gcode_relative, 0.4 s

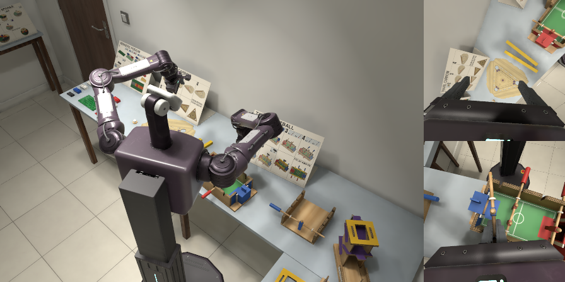R 453 -187 153, -41 1 -91, 4 100 -1, 6. L 629 199 431, 42 -2 -91, -90 -5 -42, 110. Base. Camera -709 -481 1446, 69 26 -68, 33 -94 -2

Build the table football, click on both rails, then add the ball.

T1 G91 G1 X6.6 Y91.3 Z-7.6 A0.0 B0.2 C-14.5 S0.3
